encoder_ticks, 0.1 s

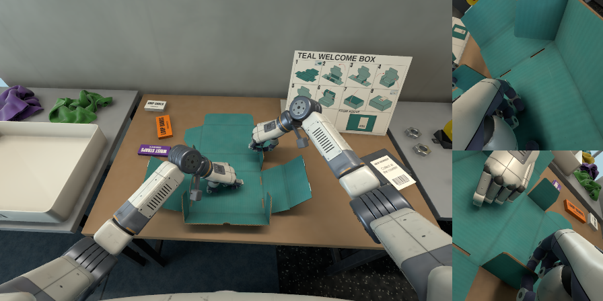R joints 42 19 -33 66 68 -79 -72, 602 -126 53, 7 0 -100, 2 100 0, 0, tips 18 38 106, 20 53 105, 7 44 68, -10 40 60, -21 40 54. L joints 22 14 -38 91 50 -72 -46, 470 6 -1, 1 -1 -100, -17 99 -1, 29, tips 15 -17 107, 16 -78 108, 6 -43 74, -10 -40 66, -22 -39 60. Torso joints 741. Base. Head 0 52. Camera 121 1 666, 62 0 -79, 0 -100 0
2521,2269,1674,2802,2827,1144,1228,0,18,38,106,20,53,105,7,44,68,-10,40,60,-21,40,54,2294,2210,1621,3079,2617,1231,1527,29,15,-17,107,16,-78,108,6,-43,74,-10,-40,66,-22,-39,60,741,0,0,2048,2048,2639

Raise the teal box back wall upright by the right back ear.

2498,2286,1679,2855,2821,1154,1240,0,18,42,104,20,51,105,7,44,65,-10,41,57,-21,41,52,2291,2207,1617,3057,2618,1240,1514,33,13,-15,108,14,-84,110,6,-43,74,-10,-41,66,-21,-39,60,740,0,0,2048,2048,2639
